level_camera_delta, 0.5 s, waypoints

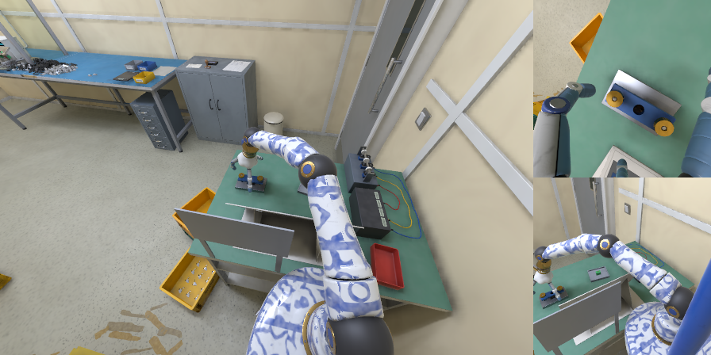R -108 674 633, -23 96 19, 94 26 -21, 142, tips 0 -50 146, 98 56 127, -98 56 127. Base. Head 11 49. Camera 766, 0 75 66, 100 0 0

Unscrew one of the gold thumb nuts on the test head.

R500546494499500500500t500508496i500500500m500500500 B500500500
